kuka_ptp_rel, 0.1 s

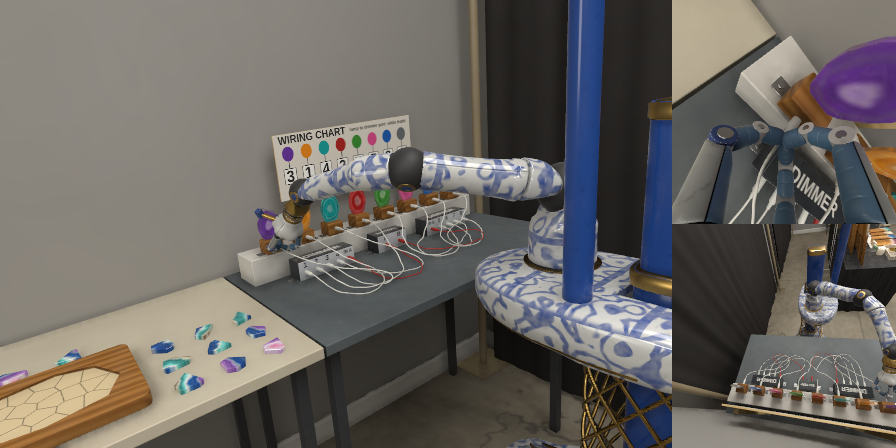R joints -58 74 -58 54 48 34 88, 729 379 929, 67 6 -74, 28 -94 17, 0, tips 0 -8 133, 5 4 130, -8 7 134. Torso joints 543. Base. Camera -490 943 1347, 81 -52 -26, -56 -82 -11

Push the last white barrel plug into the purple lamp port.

PTP_REL {A1 0.10, A2 0.09, A3 -0.02, A4 -0.20, A5 -0.01, A6 0.09, A7 0.07}
GRIP(15.8)
